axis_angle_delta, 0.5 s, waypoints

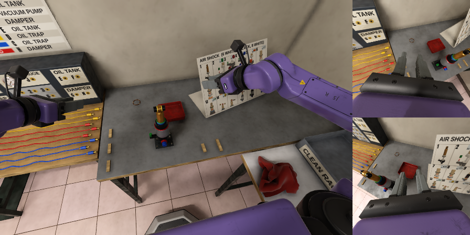R 517 -226 289, 68 40 -61, 50 -86 0, 28. L 517 227 288, 68 -39 -62, -50 -87 0, 28. Base. Camera 123 -16 651, 59 -13 -80, -22 -98 0

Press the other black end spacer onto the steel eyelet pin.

done
